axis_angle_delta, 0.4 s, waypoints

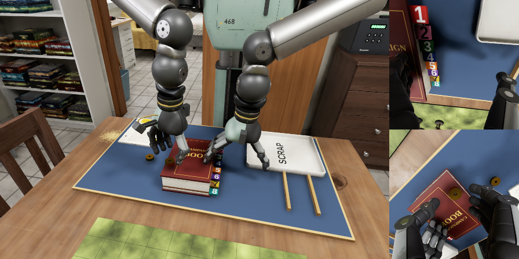R 540 -175 118, -4 -7 -100, -61 -79 8, 51, tips 0 -35 145, 23 34 146, 0 34 146, -23 34 147. L 497 2 74, 0 -8 -100, 5 100 -8, 126, tips 0 85 140, 23 -83 141, 0 -83 141, -23 -83 141. Base. Camera 1013 -24 506, -83 -15 -54, -17 99 -1

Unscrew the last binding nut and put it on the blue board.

right position: 0.2 -0.2 -2.4; rotation: 0.03 -1.00 -0.05 1.4; gripper: 2.7; thumb: 0.0 1.4 0.0; index: 0.0 -1.3 0.0; middle: 0.0 -1.3 0.0; ring: 0.0 -1.4 0.0
left position: 0.0 0.0 0.0; rotation: 0.99 0.07 -0.09 0.1; thumb: 0.0 0.0 0.0; index: 0.0 0.0 0.0; middle: 0.0 0.0 0.0; ring: 0.0 0.0 0.1
base: 0.0 0.0 0.0
